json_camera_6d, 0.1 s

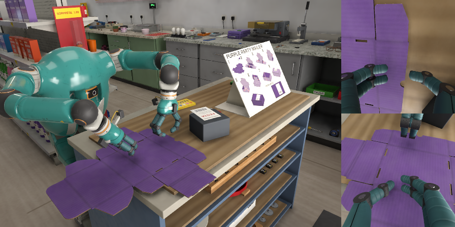R -146 123 893, 39 54 75, 84 13 -53, 13, tips 0 -16 144, 12 13 146, -12 13 146. L -15 81 1010, -4 95 31, 73 -18 66, 39, tips 0 29 129, 12 -27 130, -12 -27 130. Base. Camera 513, -5 -91 -41
{"right": {"position": [-0.146, 0.123, 0.893], "rotation": [0.380, -0.831, 0.405, 0.840, 0.127, -0.528], "gripper": 0.013, "thumb": [0.000, -0.016, 0.144], "index": [0.012, 0.013, 0.146], "middle": [-0.012, 0.013, 0.146]}, "left": {"position": [-0.015, 0.081, 1.010], "rotation": [-0.681, -0.259, 0.685, 0.731, -0.183, 0.657], "gripper": 0.039, "thumb": [0.000, 0.029, 0.129], "index": [0.012, -0.027, 0.130], "middle": [-0.012, -0.027, 0.130]}, "base": [0.000, 0.000, 0.000]}

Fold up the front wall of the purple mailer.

{"right": {"position": [-0.146, 0.123, 0.892], "rotation": [0.380, -0.831, 0.406, 0.840, 0.126, -0.528], "gripper": 0.015, "thumb": [0.000, -0.017, 0.145], "index": [0.012, 0.015, 0.146], "middle": [-0.012, 0.015, 0.146]}, "left": {"position": [-0.015, 0.090, 1.012], "rotation": [-0.680, -0.258, 0.686, 0.731, -0.184, 0.657], "gripper": 0.041, "thumb": [0.000, 0.030, 0.129], "index": [0.012, -0.028, 0.130], "middle": [-0.012, -0.028, 0.130]}, "base": [0.000, 0.000, 0.000]}
